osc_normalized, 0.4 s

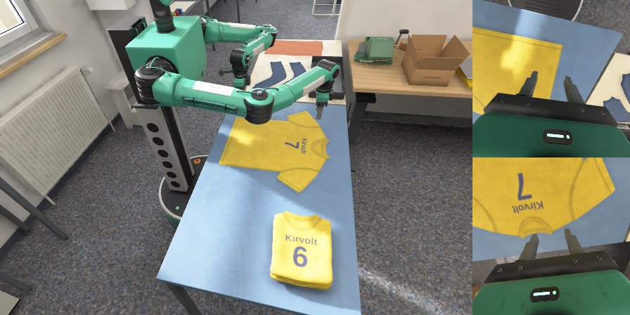R 704 6 154, -1 0 -100, 1 100 0, 55. L 329 92 158, 1 1 -100, 2 100 1, 55. Base. Camera 596 -1021 910, -20 66 -72, 97 21 -8

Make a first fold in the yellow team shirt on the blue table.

[0.117, 0.098, -0.355, -0.002, -0.012, 0.001, 0.09, -0.127, -0.234, -0.361, -0.008, 0.008, 0.005, 0.13, 0.000, 0.000, 0.000]
